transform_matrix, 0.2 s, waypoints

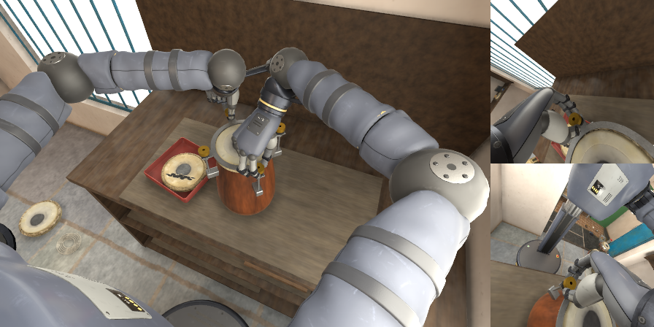R 468 -66 298, 0 -1 -100, -95 32 0, 19, tips 15 28 124, 24 61 126, 6 63 125, -10 43 56, -22 42 51. L 611 81 298, 0 0 -100, -75 -66 0, 19, tips 14 -29 124, 24 -63 125, 7 -64 125, -10 -43 56, -22 -42 51. Base. Camera 143 -209 789, 53 29 -80, 43 -90 -4
right matrix: -0.322 -0.947 -0.001 0.468 -0.947 0.322 -0.006 -0.066 0.006 -0.001 -1.000 0.298; gripper: 0.019; thumb: 0.015 0.028 0.124; index: 0.024 0.061 0.126; middle: 0.006 0.063 0.125; ring: -0.010 0.043 0.056; little: -0.022 0.042 0.051
left matrix: 0.662 -0.749 0.001 0.611 -0.749 -0.662 0.004 0.081 -0.002 -0.003 -1.000 0.298; gripper: 0.019; thumb: 0.014 -0.029 0.124; index: 0.024 -0.063 0.125; middle: 0.007 -0.064 0.125; ring: -0.010 -0.043 0.056; little: -0.022 -0.042 0.051
base: 0.000 0.000 0.000

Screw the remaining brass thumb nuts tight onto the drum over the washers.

right matrix: -0.505 -0.863 -0.002 0.467 -0.863 0.505 -0.006 -0.066 0.006 -0.001 -1.000 0.298; gripper: 0.004; thumb: 0.017 0.046 0.119; index: 0.022 0.051 0.123; middle: 0.006 0.055 0.122; ring: -0.010 0.044 0.055
left matrix: 0.498 -0.867 0.003 0.612 -0.867 -0.498 -0.001 0.081 0.002 -0.003 -1.000 0.298; gripper: 0.004; thumb: 0.015 -0.046 0.119; index: 0.022 -0.052 0.122; middle: 0.007 -0.056 0.122; ring: -0.011 -0.043 0.056; little: -0.021 -0.042 0.051
